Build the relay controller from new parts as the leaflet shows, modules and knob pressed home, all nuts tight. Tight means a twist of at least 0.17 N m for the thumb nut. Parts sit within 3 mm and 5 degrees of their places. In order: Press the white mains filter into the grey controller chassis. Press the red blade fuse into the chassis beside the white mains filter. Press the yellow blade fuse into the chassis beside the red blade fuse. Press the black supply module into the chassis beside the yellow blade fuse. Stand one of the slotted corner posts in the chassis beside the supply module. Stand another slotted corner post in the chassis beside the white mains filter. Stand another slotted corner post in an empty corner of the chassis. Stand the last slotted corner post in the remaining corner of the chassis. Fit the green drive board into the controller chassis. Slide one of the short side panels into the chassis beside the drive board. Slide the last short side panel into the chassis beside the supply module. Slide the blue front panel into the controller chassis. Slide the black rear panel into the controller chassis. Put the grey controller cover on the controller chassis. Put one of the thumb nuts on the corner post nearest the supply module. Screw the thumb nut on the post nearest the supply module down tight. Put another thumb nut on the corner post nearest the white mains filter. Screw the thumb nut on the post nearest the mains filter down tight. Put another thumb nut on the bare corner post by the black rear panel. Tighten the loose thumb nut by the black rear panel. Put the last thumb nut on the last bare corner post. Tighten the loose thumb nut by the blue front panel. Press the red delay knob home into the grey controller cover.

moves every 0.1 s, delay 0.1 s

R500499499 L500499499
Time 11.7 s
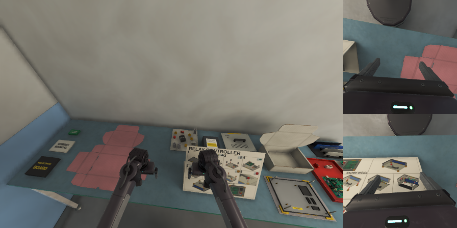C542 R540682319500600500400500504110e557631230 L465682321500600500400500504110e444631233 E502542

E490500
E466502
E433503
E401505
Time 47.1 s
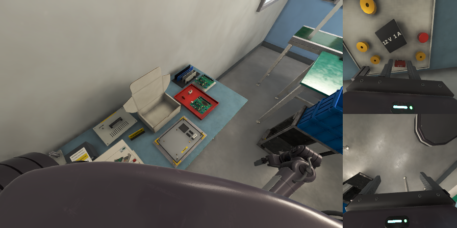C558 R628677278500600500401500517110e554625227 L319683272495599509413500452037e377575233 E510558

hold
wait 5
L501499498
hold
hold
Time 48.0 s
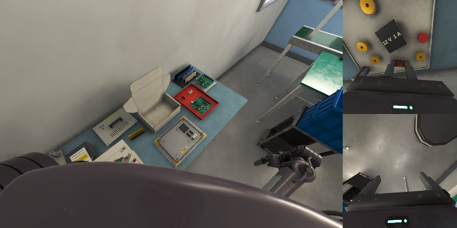C558 R628677278500600500401500517110e554625227 L319683272495599509413500452028e377575233 E510558

hold
L501497499
L501494499
L501491499e501501496
L502486498e502501492
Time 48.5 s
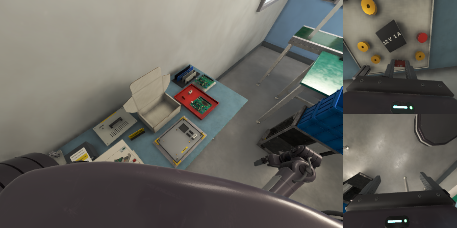C558 R628677278500600500401500517110e554625227 L319681272495599509413499451028e377575232 E510558

L509477496
L517467494
L528462500501501500500
L539463510501505499500
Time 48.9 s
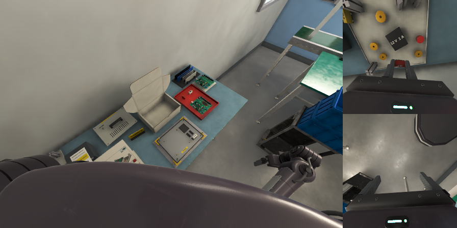C558 R628677278500600500401500517110e554625227 L326668272494599509412499452028e380571219 E510558

L547470520500514499500
L551477526500522500500
L552481529500528500500
L552481529500531499500e494484505
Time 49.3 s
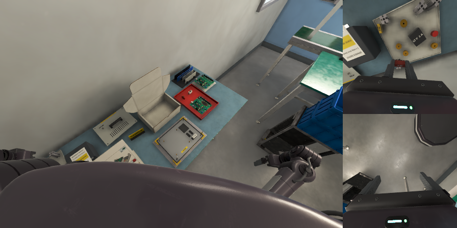C558 R627677279500600500401500517110e554625227 L346657282497599511402499481028e381566213 E510558

L552481529500533499500
L551482530500535500500e489480517
L551484531500537500500e487481525
L551485532500539499500e488490529
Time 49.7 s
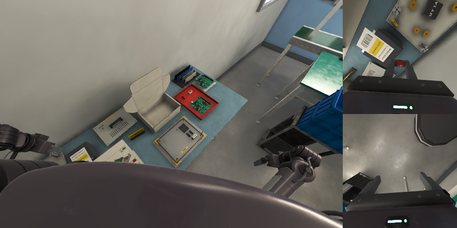C558 R627677279500600500401500517110e554625227 L369650296503599510406499534028e376557220 E510558

L551486531500540499500
L551487530500541500500e489488539
L554489526500542500500
L557490523500542499500
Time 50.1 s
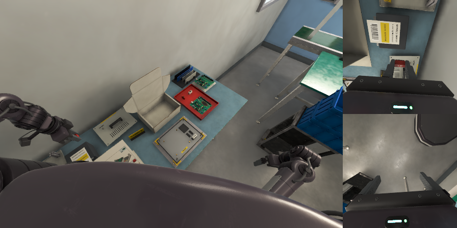C558 R627678278500600500401500517110e554625227 L392645309508599506445500583028e372554237 E510558

L558492518500543499500
L559494514500544500500
L559495511500545500500
L560496509500545500500
